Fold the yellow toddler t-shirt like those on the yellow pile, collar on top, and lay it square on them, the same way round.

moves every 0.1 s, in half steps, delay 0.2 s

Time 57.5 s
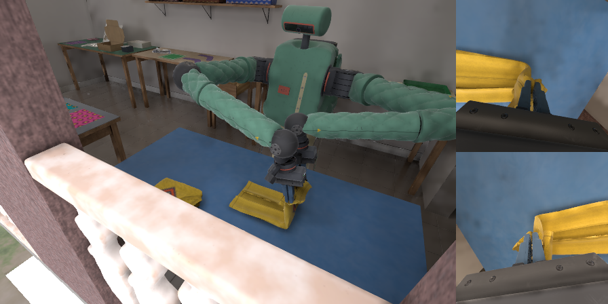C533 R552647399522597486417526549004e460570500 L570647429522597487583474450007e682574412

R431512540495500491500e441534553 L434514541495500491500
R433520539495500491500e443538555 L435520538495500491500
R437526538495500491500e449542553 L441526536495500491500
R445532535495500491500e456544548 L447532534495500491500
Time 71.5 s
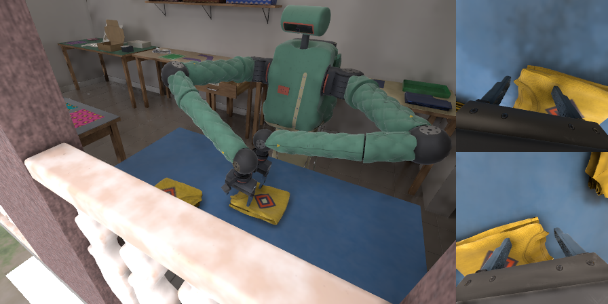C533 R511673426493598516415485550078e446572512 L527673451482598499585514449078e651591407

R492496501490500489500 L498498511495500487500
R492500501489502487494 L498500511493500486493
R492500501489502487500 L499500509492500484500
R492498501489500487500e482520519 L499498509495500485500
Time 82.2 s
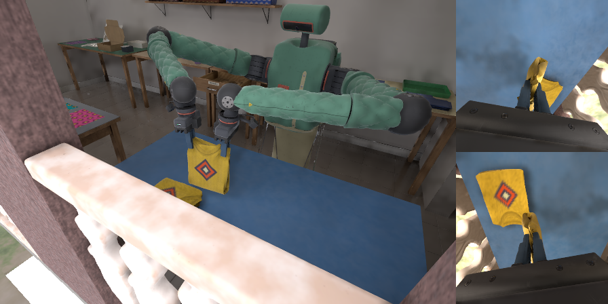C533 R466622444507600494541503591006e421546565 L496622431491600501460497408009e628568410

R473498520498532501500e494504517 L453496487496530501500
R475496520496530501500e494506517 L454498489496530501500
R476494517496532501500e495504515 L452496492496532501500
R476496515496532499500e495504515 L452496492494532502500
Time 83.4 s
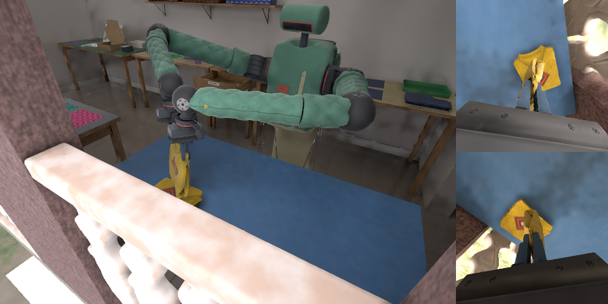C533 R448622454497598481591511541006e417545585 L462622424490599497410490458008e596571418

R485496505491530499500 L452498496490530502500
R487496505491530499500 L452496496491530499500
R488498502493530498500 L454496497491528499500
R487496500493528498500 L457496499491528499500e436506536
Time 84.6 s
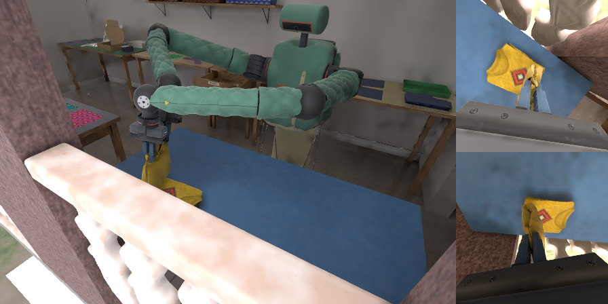C533 R438623455485594469597508477006e416545592 L431623422489598486403492522008e566570435

R496500495495520498500 L475500501491520499500
R498498494493518498500 L477500502493518498500
R496498495493514498500 L481500501493516498500
R497500497495512498500 L484500502494514500500
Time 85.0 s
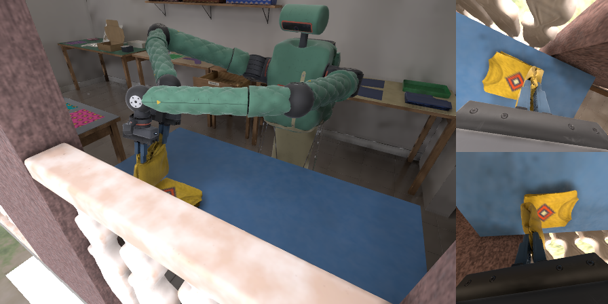C533 R436624453482593468592505462006e416545591 L424624422488597481407496538008e559571441

R499500498497510497500 L488500502496510499500
R501498497497508499500 L492498501496508499500
R501496497498506501500 L496496501498506501500
R502496499498504501500 L499496503498504501500
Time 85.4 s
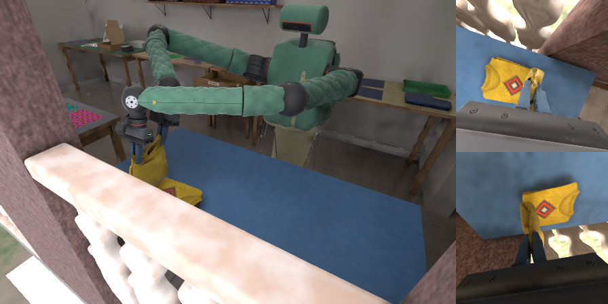C533 R435624452481592466589501454006e416546591 L420625422487597478411499546008e555572445

hold
hold
hold
R504498501 L504496501500502500500
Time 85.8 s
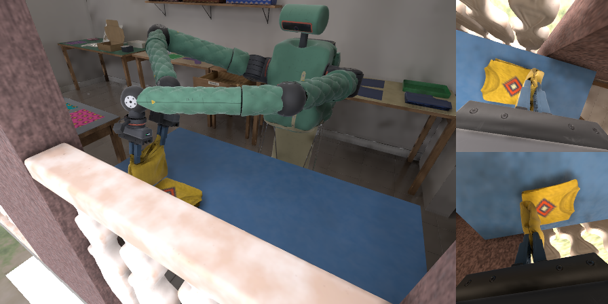C533 R435624452480592466588501452006e416546591 L419625423487597478412499548008e554572446

hold
R506496500
R508496499
hold
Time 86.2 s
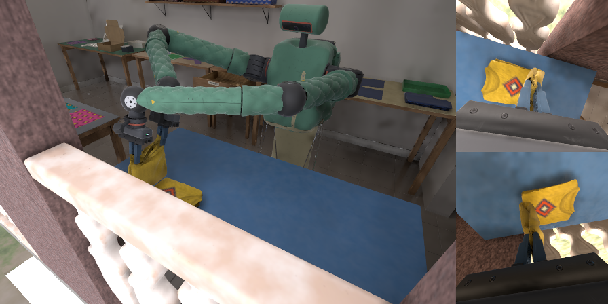C533 R435625452480592466588501452006e416546591 L419625423487597478412499548008e554572446

hold
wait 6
R503496501502502499500 L503498501501500502500
R503498503 L503498503503500501500
R503500503505502502500 L503502503505500502500
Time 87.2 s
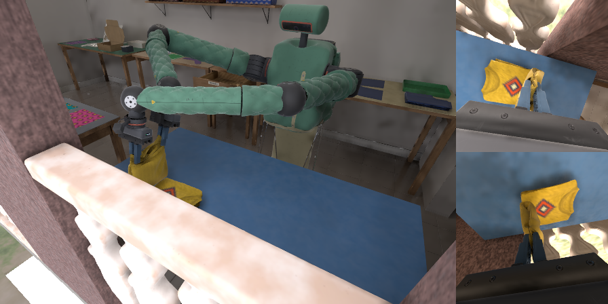C533 R435625452480592466588501452006e416546590 L419625423487597478412499548008e554572446

R502502506506502504500 L502504506506502504500
R503504508508502505500 L503506508508502505500
R502508510511502507500e501510472 L502506510511502507500
R502510510513502508500e498516467 L502508510513502508500e488526507
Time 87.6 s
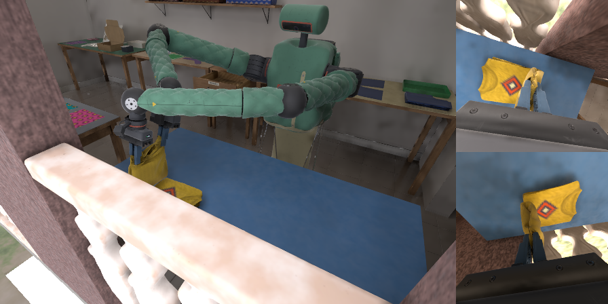C533 R435626452478593470587504451006e417545589 L419626423485597482413495549008e555573445

R503514509515502507500e500516464 L503512509513502508500
R505514509513504508500e503510461 L505516509513502508500
R506516506513504508500 L506518506514502510500
R506516504512502509500 L506514504512502510500
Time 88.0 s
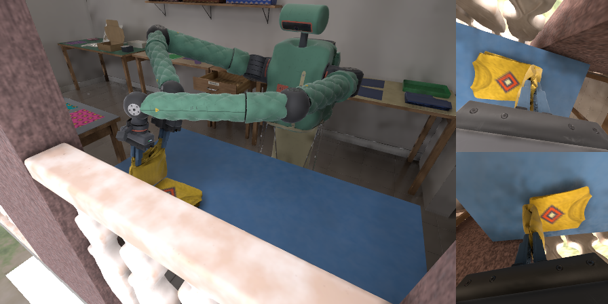C533 R435629454473594479586514451006e417546585 L419629425480598491414486548008e557576442

R506516500508502510500 L507516502510502509500
R508516499508502510500 L510516498508502510500
R513518495508502510500 L513516495506502511500
R520518491506504511500e507518449 L520518491505502509500
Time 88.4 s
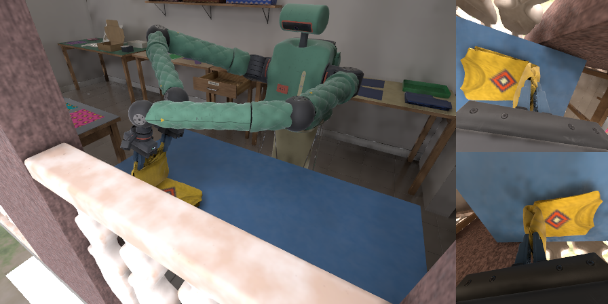C533 R436633454467593487584523450006e418545579 L419634426473596500415477548008e561582438

R523518487505504509500e501536451 L524520489505502509500
R523520487505502507500e502534452 L525518487505502509500
R525520487505502507500 L523518487505502507500
R526520489 L524520489504502505500
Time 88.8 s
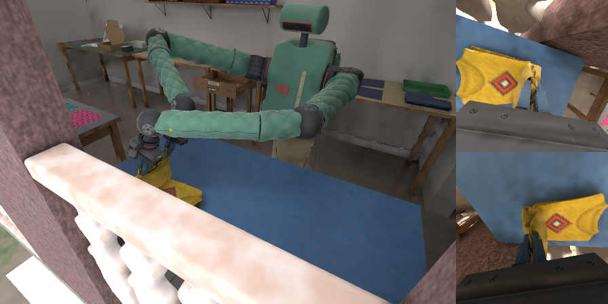C533 R439638452461592492581530450006e419547571 L423638423467594504418470548008e568587433

R526520489503502503500 L526520489504502505500
R523520487503500503500 L523518487
R525520487501500504500 L523520487503500503500e508524497
R525522487501502504500 L524520489503500503500
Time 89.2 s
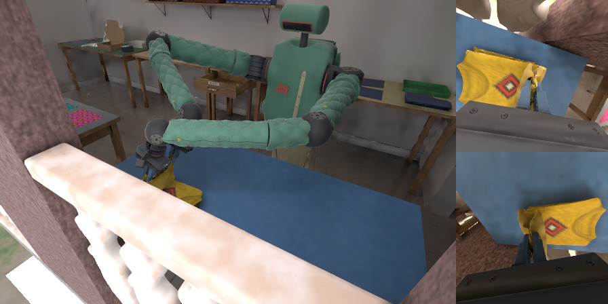C533 R444643449458591495580534450006e421549563 L428643420464593506419465548008e574591429

R525522487503502503500 L526520484
R526522484 L524522485501502502500
R524520485503502501500e514516457 L523522487501502502500
R523522487e516514456 L525522487
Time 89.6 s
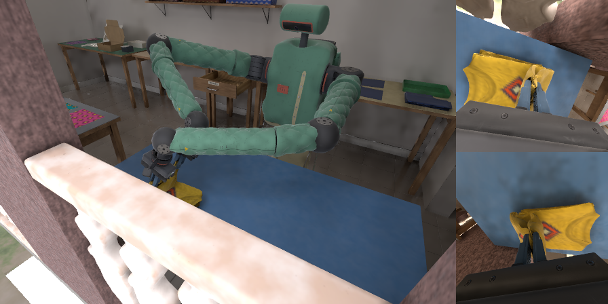C533 R449649446456590497579537450006e423551555 L432649417463592508420464547008e579595425

R525522487502500499500 L525522487503500501500
R525522487 L523522487
R525522487501500497500 L523524487
R523522487 L523522487499502498500
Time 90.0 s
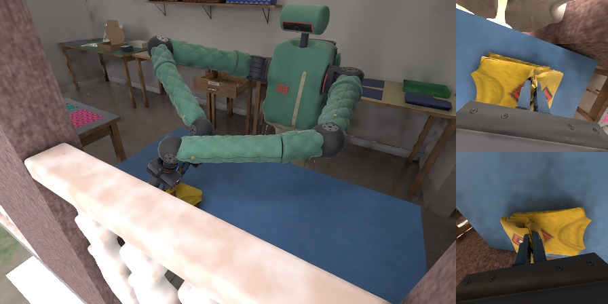C533 R453654443456590498578537450006e426552549 L437654414462592509420463547008e584598423

R521524488501500496500 L523522487499502496500
R521522488500500494500 L522520490499500496500e493510505
R521520488500500494500 L522520490501500496500e489512506
R520518491501500496500 L520514491501500496500
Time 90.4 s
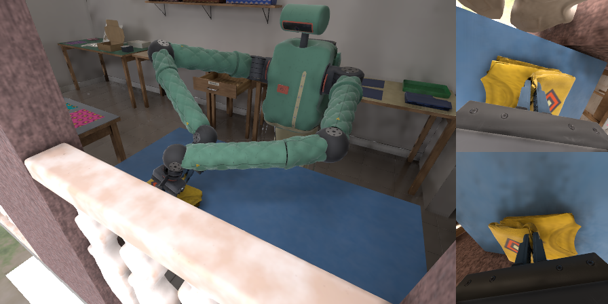C533 R458660440459591499579535450006e427556543 L441660411464593509420464548008e587601422

R516514492499500496500 L516516492499500496500
R513510495499500496500 L512510493499500496500
R509506497 L509506497499500496500
R508504497499500498500 L508502499
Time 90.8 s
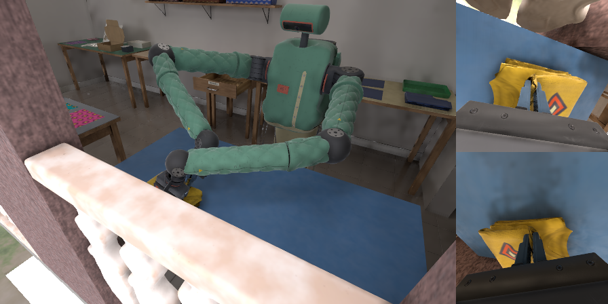C533 R461664438462593499581532450006e428559541 L444664409467594508419467548008e589602421

R506502498499500498500 L506500500
hold
hold
hold
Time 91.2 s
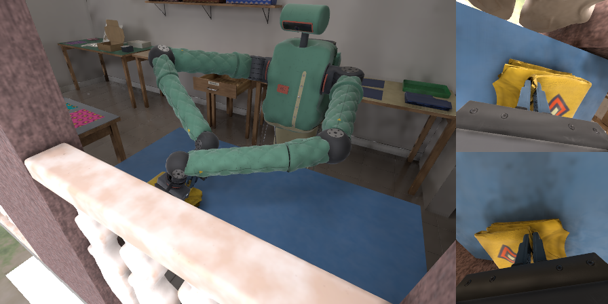C533 R462665437464593499581531450006e428561540 L445666408469595508418469548008e589602421

hold
L504496501
R503496501 L506496500
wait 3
R503498501 L504496501
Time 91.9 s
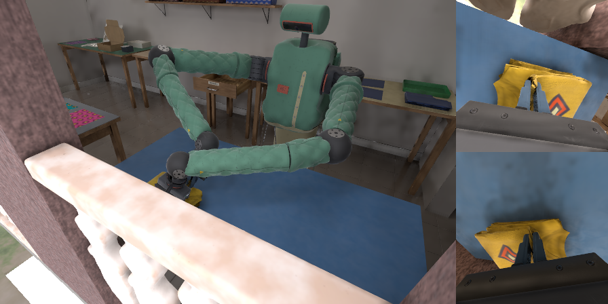C533 R462665437464593499581531450006e428561540 L446666408468595508418469548008e589602421

R504500501 L506498498
R508502497501500502500 L508502497502500499500
R509504495503500501500 L509504497503500501500
R511506494503500501500 L511506496503500503500
R511508496501500502500e514510474 L511506494
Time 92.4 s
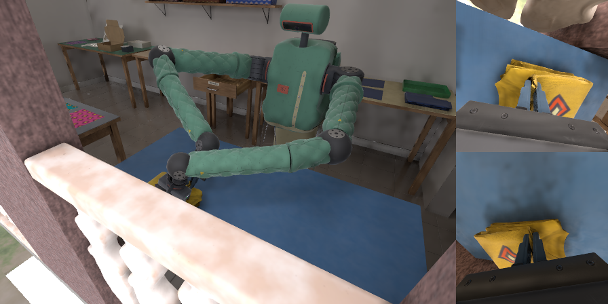C533 R462666437463593499581531450006e428561539 L446666408469595509418469548008e589603421

R511508496501500502500 L511506494503500501500
R511506494503500501500 L511506494503500501500
R509508495 L511506494503500501500
R508508497500500500500
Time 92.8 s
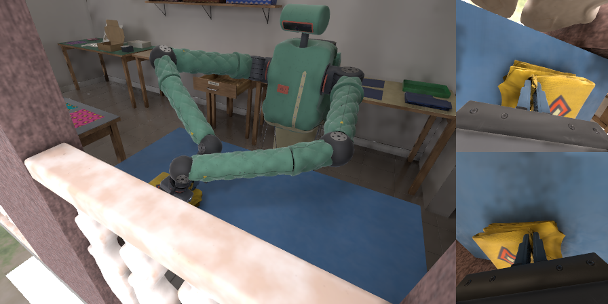C533 R464667436462592500580533451007e430561536 L448668407467594511419466547008e591605420

L506504498
hold
hold
hold
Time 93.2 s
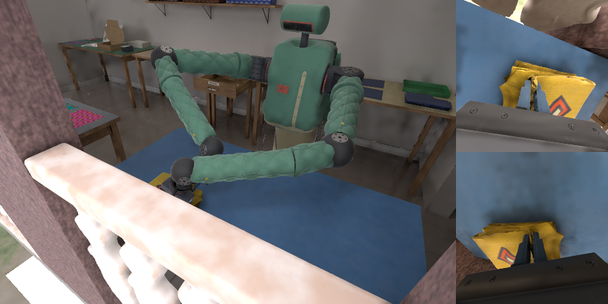C533 R465668435461592501580535451008e431561534 L448668406466593512419465547008e592606420

R508506497497498492512 L511506494495500493512
R512508493493498488526 L516506492493498488526
R514510493490498484500 L518506491490498484500
R516504492489498483527 L516504492490500484515
R515502495492498484500 L517498494490500484500
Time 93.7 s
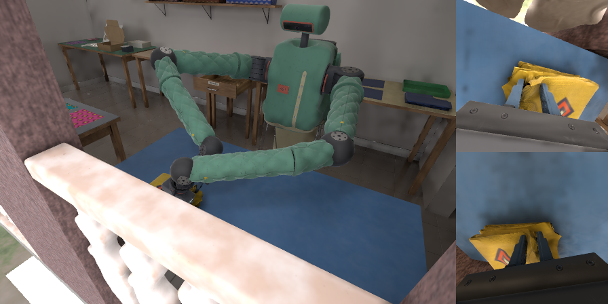C533 R466669434465594498582530451030e431562535 L450669405471595509417471547034e592605420

R515498495493498488514 L517496494493500486514e473486514
R519496493492498490500 L517494494494500489500
R519498493495500491515 L516496492495500491514
R517496494495500491500 L518496491495500491500
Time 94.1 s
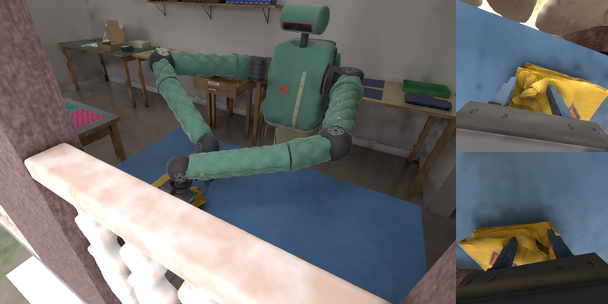C533 R469669432475597492585518451062e428565539 L453669403482598503414483549062e589600421

R516496492495498493500 L516496492495498493500
R511496496496498495500 L511494496496498495500
R506496500499500498500
hold
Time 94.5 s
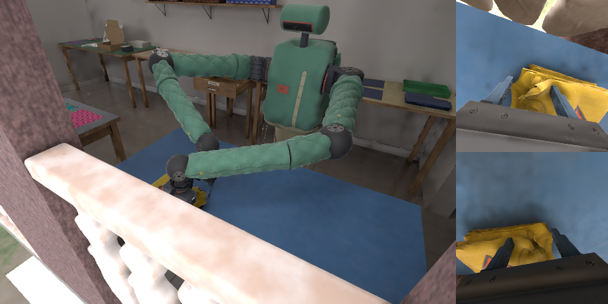C533 R472669430481598489586511451076e426567540 L456669402487599500413489548076e588598421

hold
hold
hold
L503498501
L503500501
hold
L504498501
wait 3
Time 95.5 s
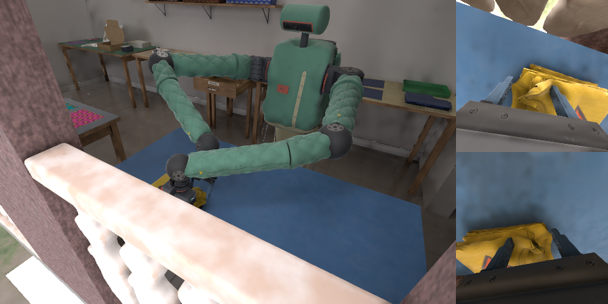C533 R472669431481598489586511450076e426568540 L456669402488599499413490548076e588598421

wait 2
R503494501 L503494501
R503490501497500499500 L503490501
R503482501 L503484501497500499500
R503476503497500497500e500500500 L503476503495500498500
R503470503497500497500e498498505 L502468506495500498500
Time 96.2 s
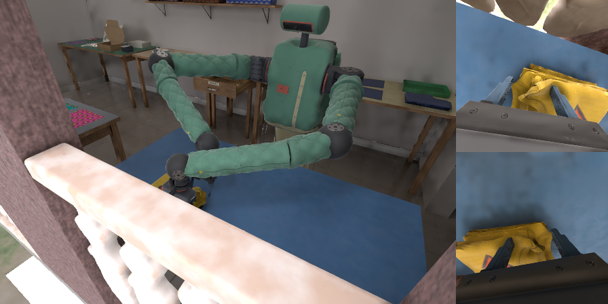C533 R472668431482598488586510450076e426567541 L456668401488599499413490548076e588597421

R502466506497498497500e496498508 L502464506493500498500
R505464507494498496500e495498510 L501464504493500498500
R505464507494500496500 L504464505494500496500
R506466511496500495500 L505466507494500496500
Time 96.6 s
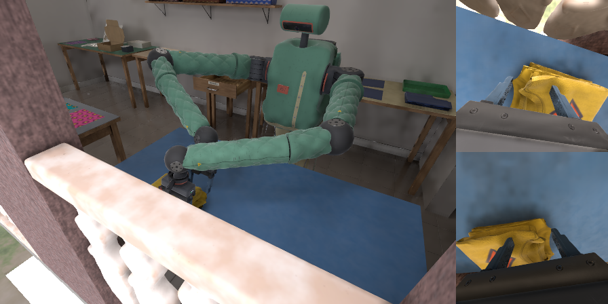C533 R472662431484598485587507451076e425565544 L456662402489599494413493549076e588593421

R507466512497500497500 L505464509492500496500
R507470514497500497500 L505468509
R509472514497500497500 L505472509496500499500e482490509
R508480510 L506482506497500499500
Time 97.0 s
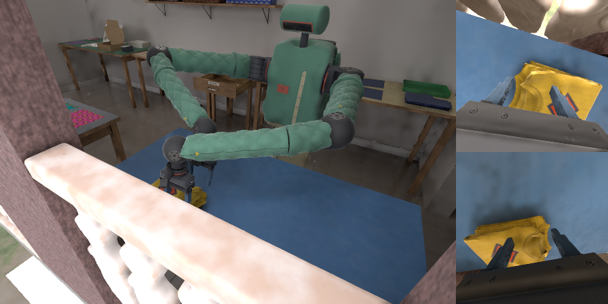C533 R473655434487598482587502451076e423563549 L456655404492599490413498549076e587588421

R506486506 L506486504497500499500
L505492502
R503496501
hold
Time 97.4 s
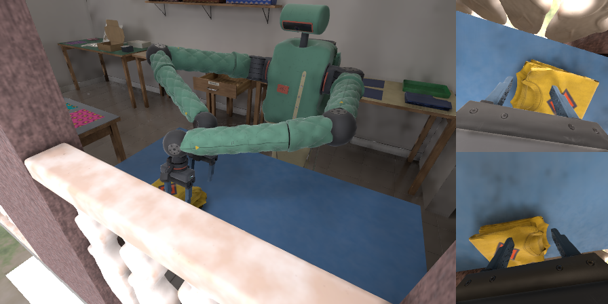C533 R474652435488597481587501451076e422561552 L457652404493599488413500549076e588585421

hold
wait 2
R501496502498498501500
R499496503500496500500 L503498501
R494494506502494499500
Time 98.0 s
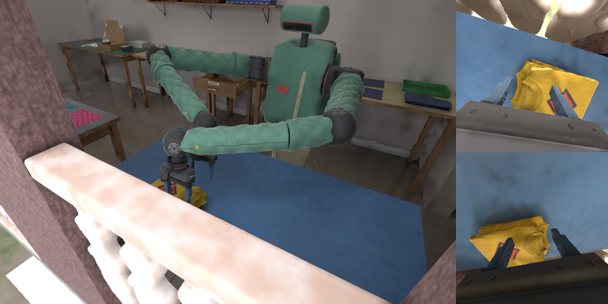C533 R474652435488597481587501451076e422561552 L457652405493599488413500549076e588585421

R490492508503492501504
R486488509503488501500 L503496501
R483486512503486503508
R477488513503482503500e496504508
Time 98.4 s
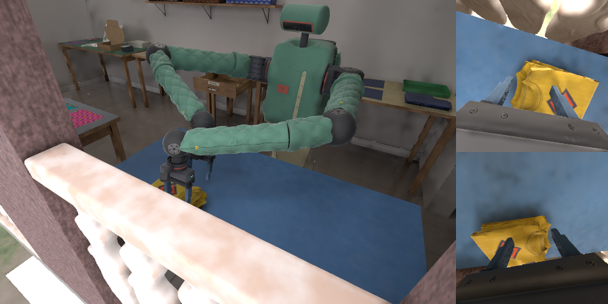C533 R472651437489598481590501456076e421561554 L457652405493599488413500549076e588585421

R471488515505480502503e494504513
R469486515505478502500e494506513
R467486514505476502503e494506513
R464488513507476502500
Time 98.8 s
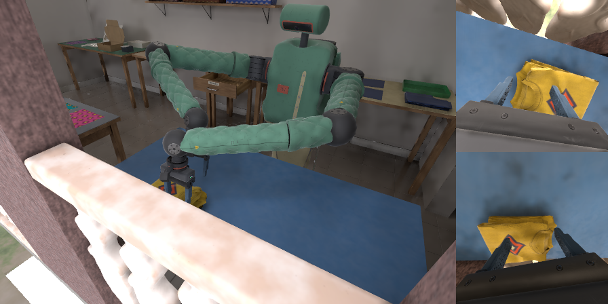C533 R466649439490598483595504468087e419561559 L457652405493599488413500549076e588585421

R464490513507476502503
R466492512505474502500
R466494512505474502503
R466496512507474502500
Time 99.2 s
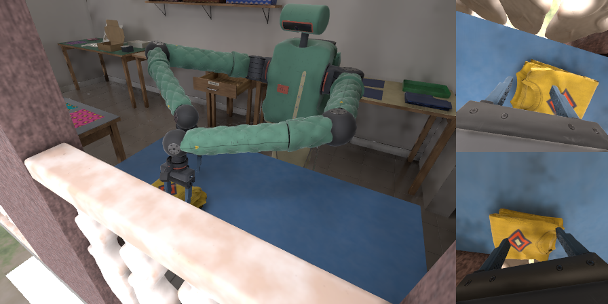C533 R458647442492599486599506487093e418561564 L457652405493599488413500549076e588585421

R464496511507472502500
R461498510507472502500e498510501
R457500509507470502505e498508501
R453502506506468500500
